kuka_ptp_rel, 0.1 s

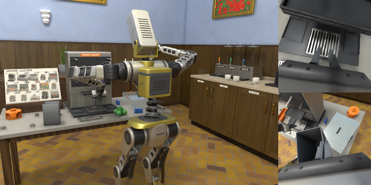R joints 121 66 -104 98 106 -68 -3, 519 -286 383, 47 32 -82, 57 -82 1, 3. L joints 84 32 -108 91 47 -55 77, 577 138 106, 57 -2 -82, -3 -100 0, 26. Torso joints 404. Base. Camera -1090 673 565, 85 -48 -21, -48 -87 2

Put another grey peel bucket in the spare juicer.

R: GRIP(0.2)
L: PTP_REL {A1 0.15, A2 0.18, A3 0.05, A4 0.53, A5 -0.02, A6 -0.32, A7 0.17}
